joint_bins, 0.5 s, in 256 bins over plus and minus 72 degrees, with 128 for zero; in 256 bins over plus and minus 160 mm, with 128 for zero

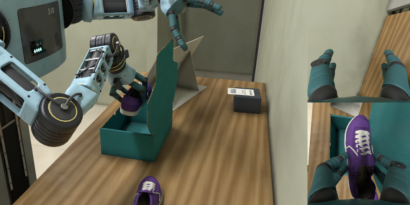R joints 52 9 -76 116 43 -82 92, 330 148 212, 19 50 -85, 98 -2 21, 51, tips 19 -29 130, 19 39 131, -19 39 131, -19 -36 131. L joints 82 47 -61 122 55 -75 81, 545 86 457, 77 -33 -55, -64 -31 -71, 112, tips 19 66 131, 19 -66 131, -19 -66 131, -19 66 131. Torso joints 762. Base. Camera 671 -836 636, -24 88 -40, 96 27 1

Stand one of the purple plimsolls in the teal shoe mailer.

128 114 117 107 114 136 127 83 128 128 128 128 128 128 128 128 128 128 128 128 128 128 128 128 128 128 128 255 128 128 128 128 128 128 128 128 128 128 128 128 128 128 128 128
